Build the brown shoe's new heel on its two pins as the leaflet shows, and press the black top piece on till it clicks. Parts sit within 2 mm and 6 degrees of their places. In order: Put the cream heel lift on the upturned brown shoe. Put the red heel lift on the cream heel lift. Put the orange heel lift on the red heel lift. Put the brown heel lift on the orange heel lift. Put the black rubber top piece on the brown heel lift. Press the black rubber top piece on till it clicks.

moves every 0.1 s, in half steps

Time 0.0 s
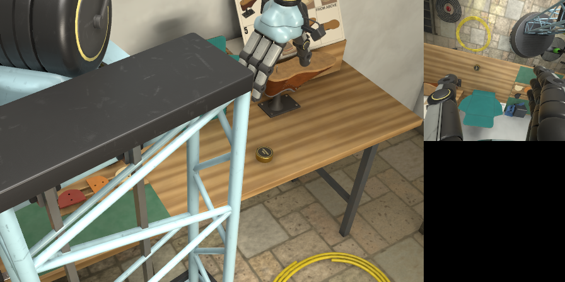C542 R538660487500600500422500437152t500408676i530590678m500590678r470590678e476494477

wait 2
R498500500 B500500499
B501500498
B501500496
R498500502500498500500 B501500495
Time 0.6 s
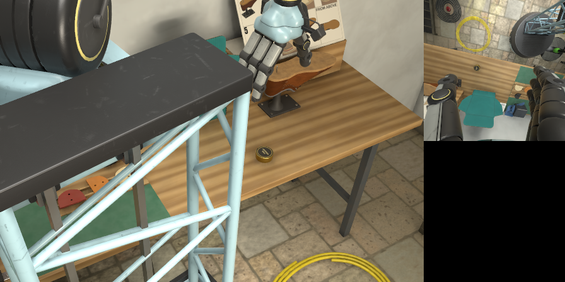C542 R538660487500600500422500437152t500408676i530590678m500590678r470590678e476494477

R496500501 B501500494
R496498501500498500500 B502500493
R494498503500498500500 B502500492
R491500505500498500500 B502500491
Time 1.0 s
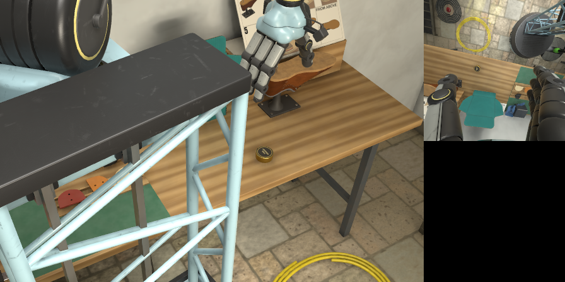C542 R539660486500600500422500438152t500408676i530590678m500590678r470590678e477494477

R489500505500496500500 B502500490
R489500505 B503500489
R487500506500496500500 B503500488
R485500506500496500500 B504500486
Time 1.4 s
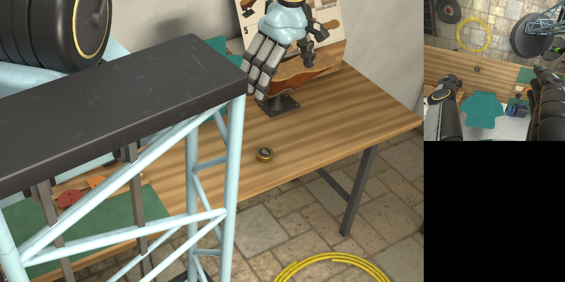C542 R540660486500600500421500438152t500408676i530590678m500590678r470590678e478493478

R485500506500496500500 B504500485
R483500508500494500500 B504500485
R481500510500494500500 B504500485
R481500510500494500500 B504500483
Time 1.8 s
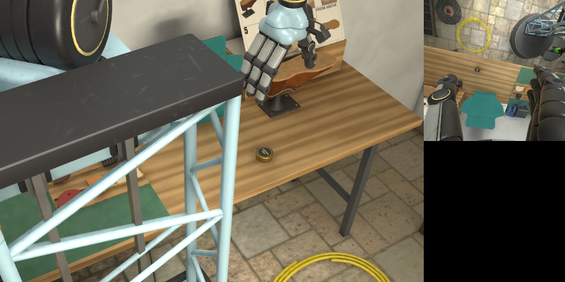C542 R541660485500600500421500439152t500408676i530590678m500590678r470590678e480493478

R478500511500494500500 B504500482
R478500511500494500500 B504500481
R476498511500494500500 B505500481
R476498513500492500500 B505500480
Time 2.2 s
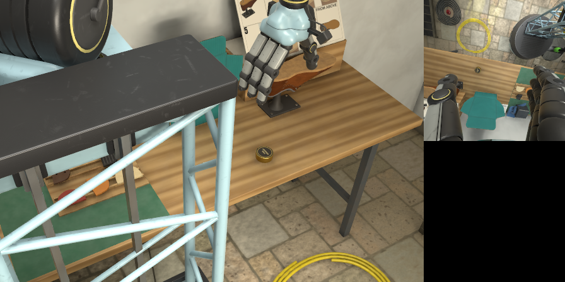C542 R541660484500600500420500439152t500408676i530590678m500590678r470590678e482492479

R474500515500492500500 B505500479
R474500515500492500500 B505500479
R474500513500492500500 B506500478
R472500514500492500500 B506500477
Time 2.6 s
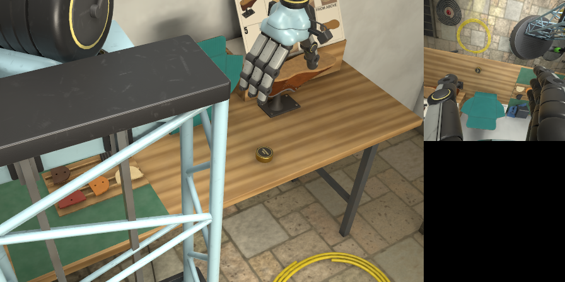C542 R542660484501600500420500439152t500408676i530590678m500590678r470590678e484491480

R472500514500492500500 B506500477
R472500514500490500500 B506500477
R470500516500490500500 B506500476
R467500518500492502500 B506500476
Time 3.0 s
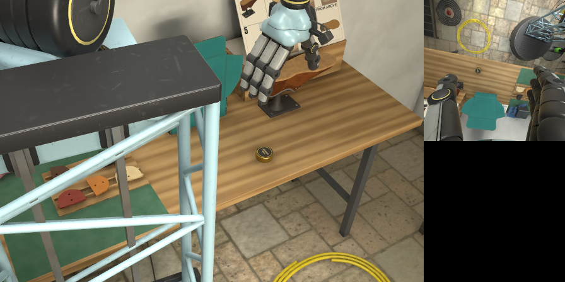C542 R542660484501600500420500440152t500408676i530590678m500590678r470590678e486490480

R467500518500492502500 B506500475
R469500518500490500500 B506500475
R470498516500490500500 B506500475
R468498516500490500500 B506500475
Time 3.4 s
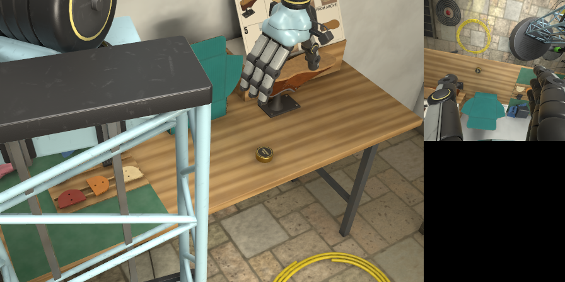C542 R542660484500600500420500440152t500408676i530590678m500590678r470590678e488488481

R465500518500490500500 B507500474
R465500520500490500500 B507500475
R467500520500490500500 B506500475
R467500518500490500500 B506500475
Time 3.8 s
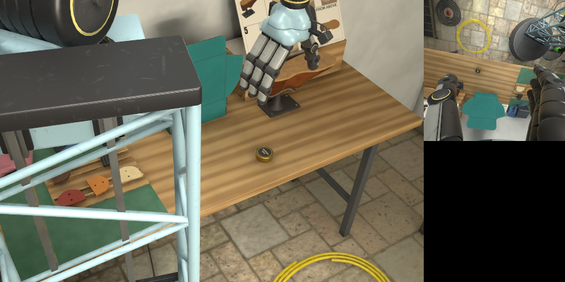C542 R542660484500600500420500440152t500408676i530590678m500590678r470590678e490487482

R468500516500490500500 B507500474
R465500518500490500500 B507500474
R465500522500490500500 B506500475
R467498520502490500500 B506500476
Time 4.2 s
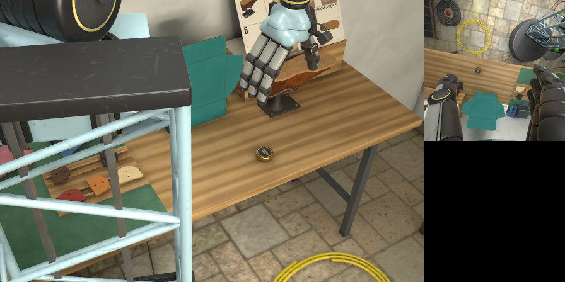C542 R542660484501600500420500440152t500408676i530590678m500590678r470590678e493486483

R467498518502490500500 B506500476
R467500518500490500500 B506500476
R467502518500490502500 B506500476
R467500518500490502500e488494502 B506500477
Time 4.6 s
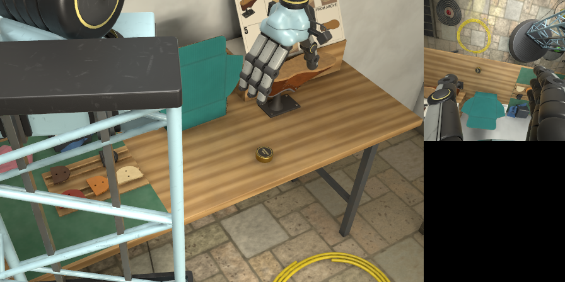C542 R541660484500600500420500440152t500408676i530590678m500590678r470590678e496484482

R470500516500490500500e486494502 B506500477
R469500518500490500500e483494504 B505500478
R469500518500492500500e483496504 B505500478
R470498516500492500500e483494504 B505500479
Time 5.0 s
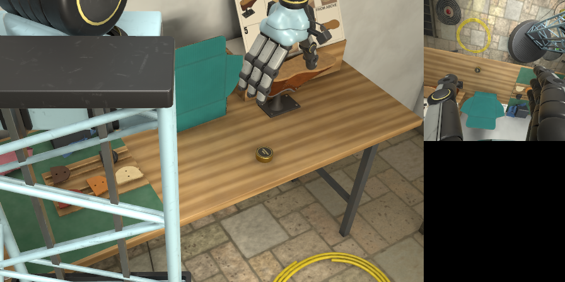C542 R541660484500600500420500439152t500408676i530590678m500590678r470590678e499483482

R472498516500492500500e483494504 B505500480
R474500517500492500500 B505500481
R474500517500492500500 B505500481
R474500515500492500500 B505500482
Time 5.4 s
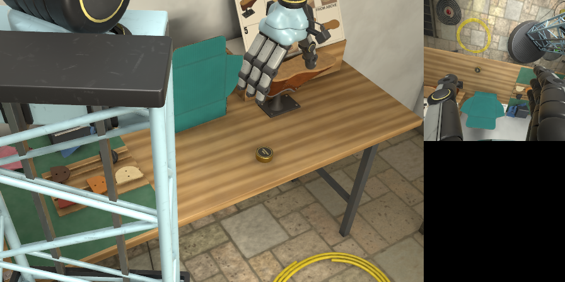C542 R541660485501600500421500439152t500408676i530590678m500590678r470590678e501482483

R474500515500492500500 B504500483
R474500513500492500500 B504500484
R476500513500494502500 B504500485
R478500513500494502500 B504500486
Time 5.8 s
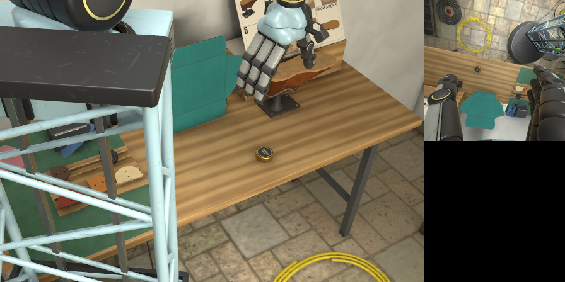C542 R540660485500600500421500439152t500408676i530590678m500590678r470590678e502482483

R482500514500494500500 B503500487
R482500512500494500500 B503500487
R483500510500494500500 B503500488
R483500510500494500500 B503500490
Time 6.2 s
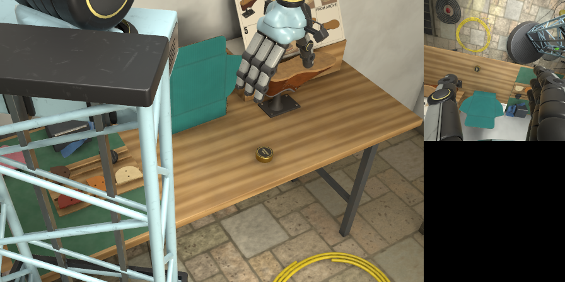C542 R539660486500600500421500438152t500408676i530590678m500590678r470590678e503481484

R485500510 B502500491
R485498508500496500500 B502500492
R487498506500496500500 B502500493
R489500507500496500500 B502500494
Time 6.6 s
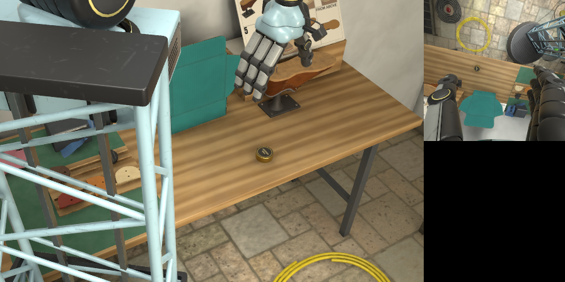C542 R539660486500600500422500438152t500408676i530590678m500590678r470590678e503481484

R491500507 B501500495
R491500505500498500500 B501500496
R493500505
R493500505500498500500
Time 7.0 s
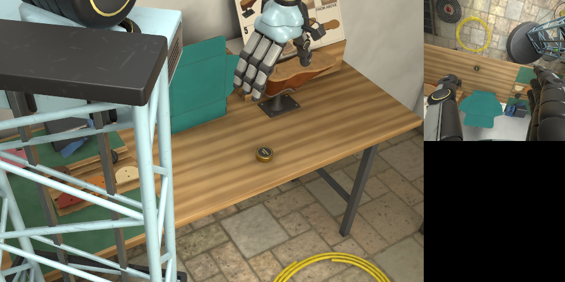C542 R538660487500600500422500437152t500408676i530590678m500590678r470590678e503481485

R495500505
hold
R498500502
hold
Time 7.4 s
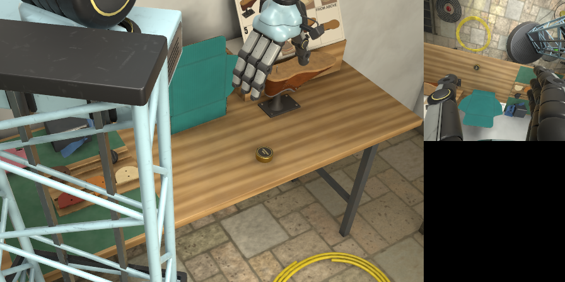C542 R537660488500600500423500437152t500408676i530590678m500590678r470590678e503481485

R500500500
hold
hold
hold
R483514506t500501500i500499500m500499500r500499500
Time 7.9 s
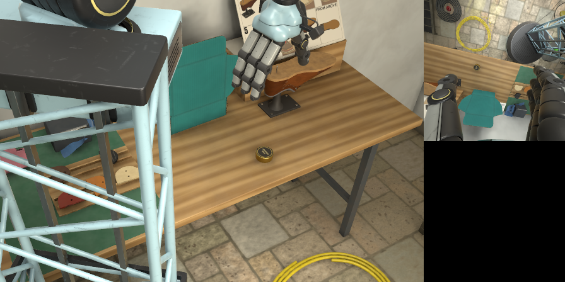C542 R537660488500600500423500437152t500408676i530590678m500590678r470590678e503481485

R462530513500498500500t500504500i500495500m500495500r500495500
R441552520500490500500t500508500i500492500m500492500r500492500
R428568525500480500500t500510500i500490500m500490500r500490500
R422578524500472500500t500510499i500490499m500490499r500490499
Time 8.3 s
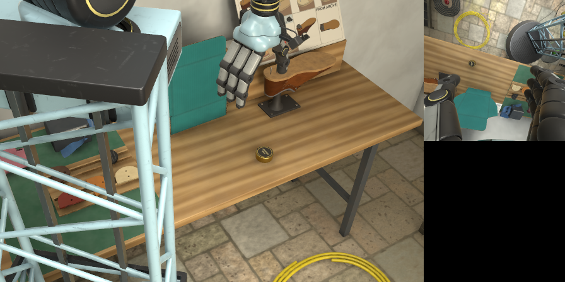C542 R526671492501600499428500431143t500415676i530582679m500582679r470582679e511487487

R420578524502466500500t500509499i500490499m500490499r500490499
R416580525502460502500t500507500i500490500m500490500r500490500e583588513
R412584527502458502500t500506500i500489500m500489500r500489500e555600540
R408588526502458500500t500507500i500489500m500489500r500489500e535608553
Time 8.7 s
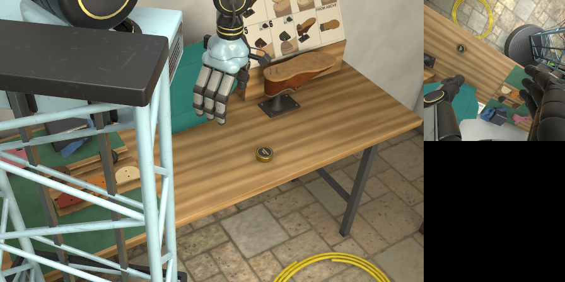C542 R511686496500600499447499415124t500423676i530571678m500571678r470571678e526505492

R408590524502458500500t500507500i500489500m500489500r500489500e518612561
R410588523502458502500t500508499i500495500m500495500r500495500e497612568
R413588521502458500500t500508499i500496500m500496500r500496500e478610574
R411590521502458500500t500509500e462606576
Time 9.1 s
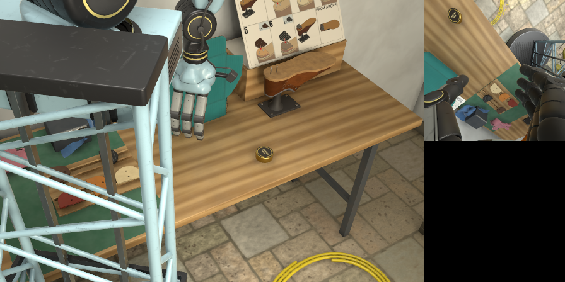C542 R489708502500600499480499402104t500433676i530560678m500560678r470560678e524529508

R409590518502458500500t500502501i500495500m500495500r500495500
R411588517502458500500t500499500i500499500m500499500r500499500
R411588515500458500500t500501500
R411588515500458500500t500504500i500499500m500499500r500499500
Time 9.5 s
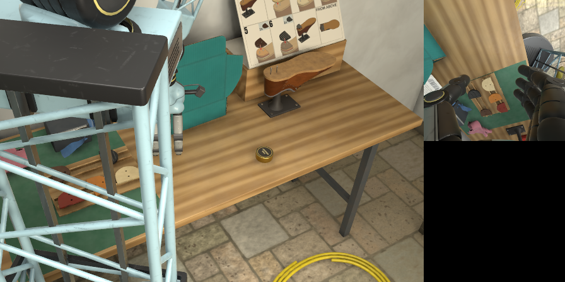C542 R470728506500600499512499401099t500435676i530558678m500558678r470558678e509551523

R411590515500458500500t500504500i500501500m500501500r500501500
R414588513502462500500
R416586511502466500500
R426576510502476500500e412574525
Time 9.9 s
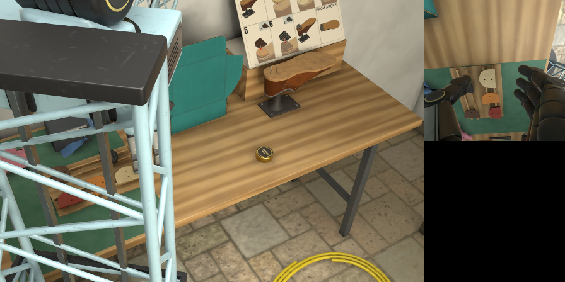C542 R451747509500600500540500408096t500438676i530558678m500558678r470558678e488571533

R438564508500488500500e429562515
R457548504e457548506
R476536501502498502500e480538501
R490520501e494522499
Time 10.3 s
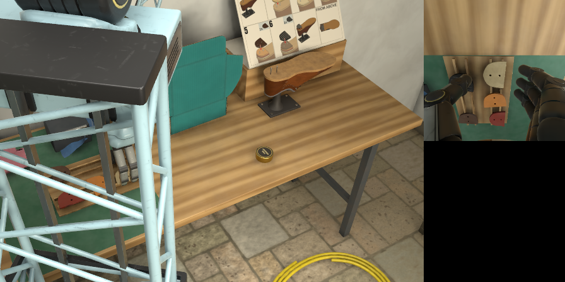C542 R441758510500600499545499411096t500438676i530558678m500558678r470558678e476582536

R496506499500500500500e498506500
Re500500500
R500500500
hold
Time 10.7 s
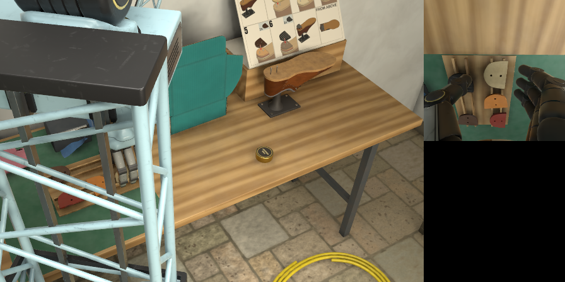C542 R440759511500600500545500411096t500438676i530558678m500558678r470558678e475583536

hold
hold
R502508498t500503500i500497500m500497500r500497500
R502518500t500506500i500494500m500494500r500494500
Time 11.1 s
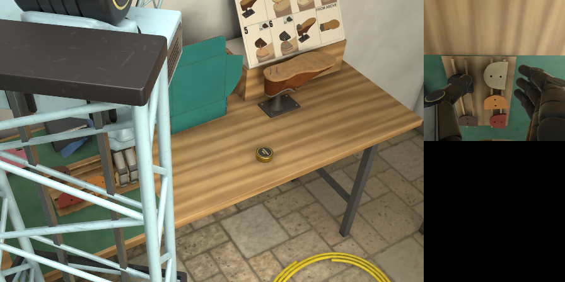C542 R441760511500600500545500411096t500439676i530558678m500558678r470558678e476583536

R502520500t500509500i500490500m500490500r500490500
R502516502502502498500t500511500i500489500m500489500r500489500
R502514500i500488500m500488500r500488500
R500514500t500508500i500488500m500488500r500488500
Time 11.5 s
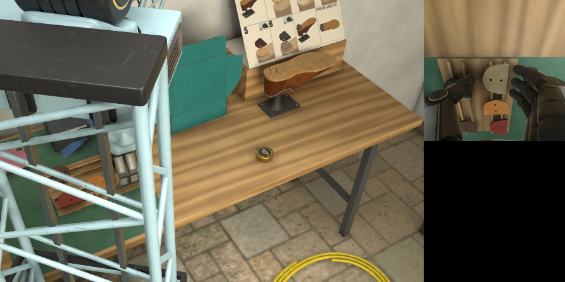C542 R441764511501600500545500410072t500450676i530545678m500545678r470545678e476587535

R500510500t500508500i500488500m500488500r500488500
R500506500t500510500i500488500m500488500r500488500
Rt500512500i500495500m500495500r500495500
Rt500512500i500495500m500495500r500495500
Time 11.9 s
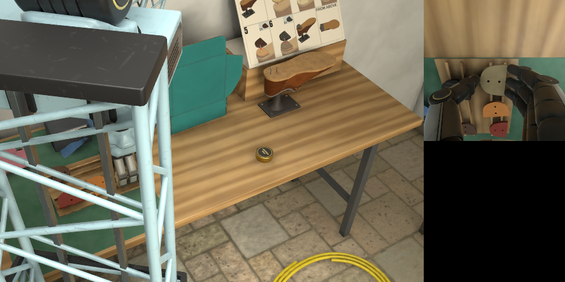C542 R441765511501600500545500411053t500458677i530534678m500535678r470535678e476589535

Rt500503499i500499500m500499500r500499500
Rt500505498i500496499m500496499r500495499
Rt500508497i500494498m500493498r500493498
Rm500494498
Rt500511498i500493499m500493499r500492499
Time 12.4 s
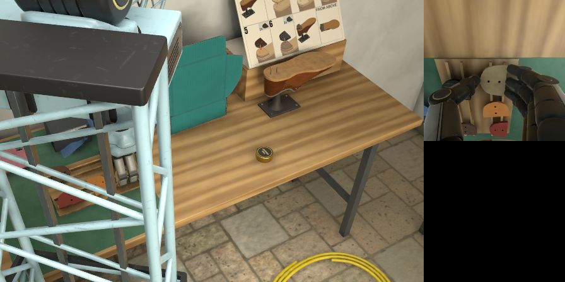C542 R441765511501600500545500411052t500458676i530533678m500534678r470534678e476589535

Rr500493499
R502498502
R509480505
R523462511500498500500
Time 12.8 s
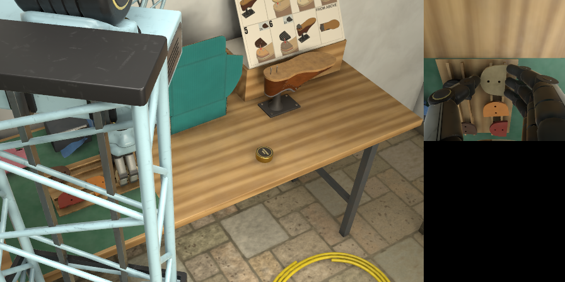C542 R442764511501600500545500411052t500458676i530533678m500533678r470534678e476587535

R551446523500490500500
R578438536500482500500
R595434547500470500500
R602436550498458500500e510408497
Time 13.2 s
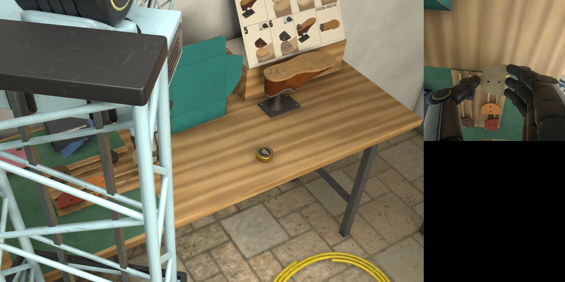C542 R457751518501600501556501417052t500458676i530533678m500533678r470534678e482571535

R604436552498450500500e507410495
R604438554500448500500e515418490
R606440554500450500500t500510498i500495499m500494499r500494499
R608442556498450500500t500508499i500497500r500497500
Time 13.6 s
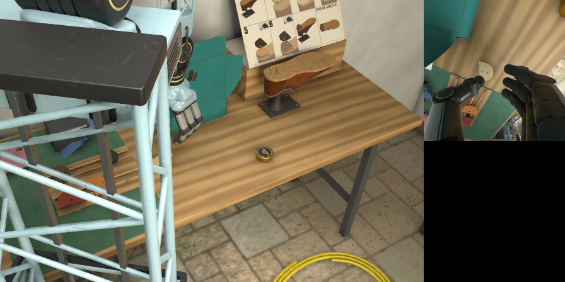C542 R479738530500600501583500444037t500468674i530528677m500528677r470528677e487553532

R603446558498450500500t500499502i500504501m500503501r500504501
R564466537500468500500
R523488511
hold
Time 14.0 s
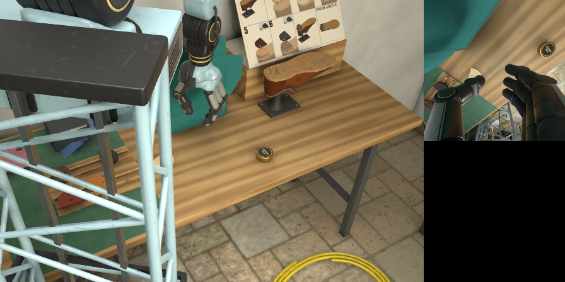C542 R494730537500600500594501466039t500468676i530531678m500530678r470531678e492546529

R498500500500500500500m500501500
Rt500494502i500508502m500506502r500508502
Rt500481505i500529505m500520504r500530505
Rt500460505i500566495m500542504r500559499
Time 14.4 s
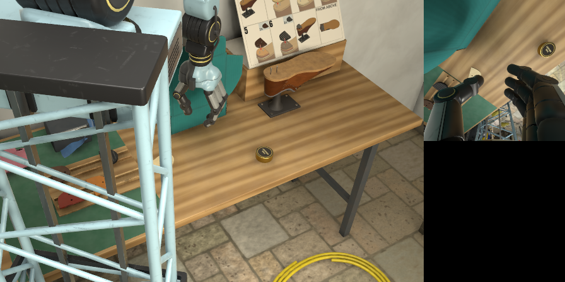C542 R494730537499600500594501466051t500462678i530540681m500537680r470540681e492546529

Rt500447499i500578482m500546500r500581479
Ri500564475m500541495r500564476
Ri500530485m500523495
Rt500488496i500515489m500512497r500515489
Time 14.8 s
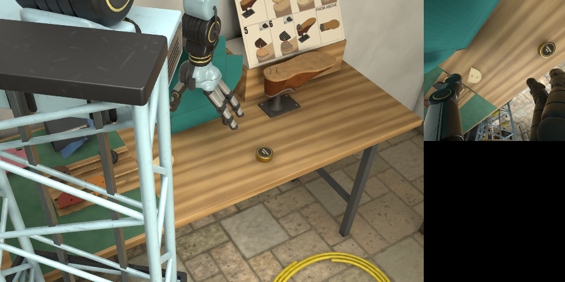C542 R493730537500600500594501466149t500414678i530618662m500586679r470620661e492546529

Rt500494498
Rm500500499
R493502489500496500500t500502499m500495500
R486508472500488500500t500507499m500492500
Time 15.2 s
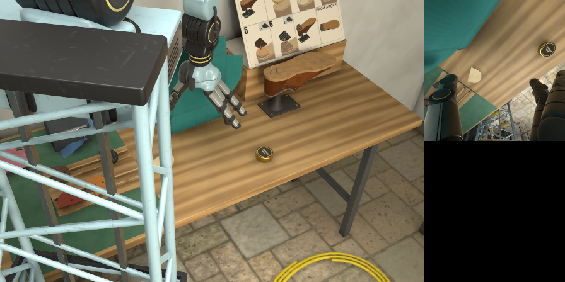C542 R493730537500600500594501467152t500409677i530624658m500588678r470625657e492546529

R481512463500474500500t500510499m500490500
R482514465500458500500t500510499m500490500
R484514470500450498500t500509500m500489500
R485514474500448498500t500508500m500489500
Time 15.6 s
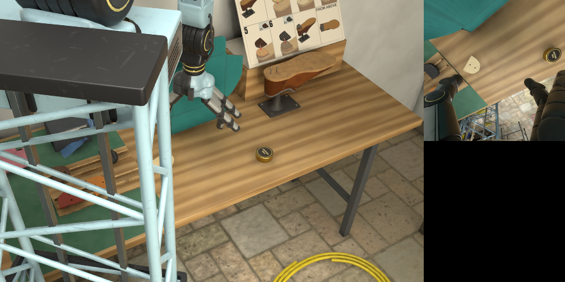C542 R489733529500600500600500494131t500421676i530624657m500575678r470625657e491548530

R485512478500448500500t500507500m500489500
R485512478500448500500t500506500m500489500
R487512476500448500500t500507500m500489500
R485512478500448498500t500507500m500489500
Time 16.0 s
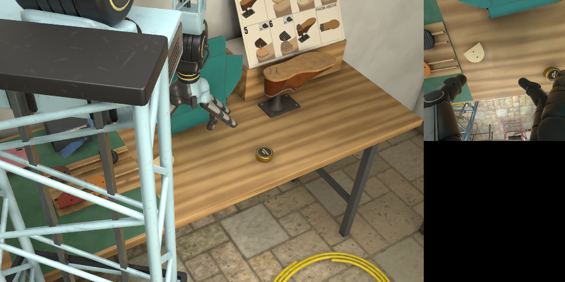C542 R486736525500600501594500533111t500428676i530624657m500562678r470625657e486551532

R485514478500448498500t500508500m500489500
R485514478500448500500t500509500m500488500
R487514478500448500500t500509499m500488496
R486516480500448498500t500509499m500488491e448522513
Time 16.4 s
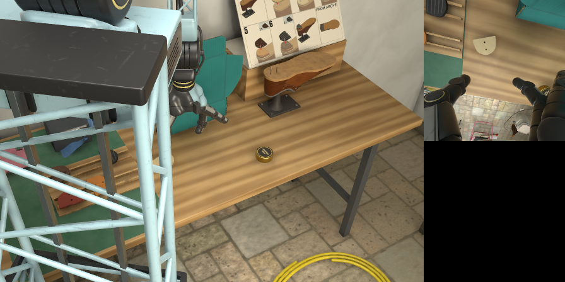C542 R483739520500600501574499568088t500437676i530624657m500548678r470625657e479555535

R484516480500448498500t500509499m500491489e444524513
R482516482500448500500t500509500e444526511
R484516484502448500500t500509500m500496492e440524510
R486518482502450498500t500510496
